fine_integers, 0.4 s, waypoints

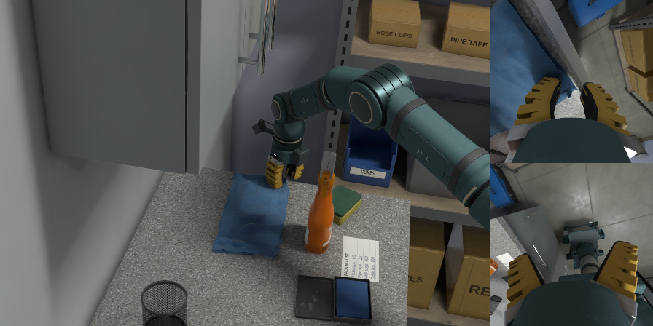R 458 75 248, 0 0 -100, 0 -100 0, 87. L 462 676 15, 1 -1 -100, 85 -53 1, 32. Camera -905 384 1058, 78 22 -59, 31 -95 5
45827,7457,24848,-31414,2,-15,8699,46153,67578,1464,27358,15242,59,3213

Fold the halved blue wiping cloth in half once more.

45871,7489,24829,-31417,3,-5,8699,49548,66491,1242,27321,15205,75,2944
